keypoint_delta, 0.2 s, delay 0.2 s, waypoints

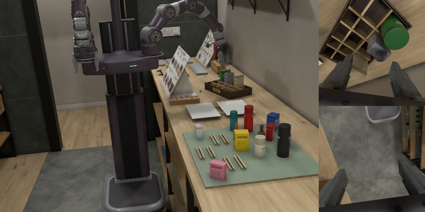R -392 389 1674, 0 100 0, 99 0 11, 94. L 396 518 2177, 20 97 -13, 57 -1 82, 68. Base. Camera 705, -2 34 94, 100 7 0

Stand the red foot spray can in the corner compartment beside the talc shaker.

R500500499501500501501500501 L498493395498500501501499500 B499500500
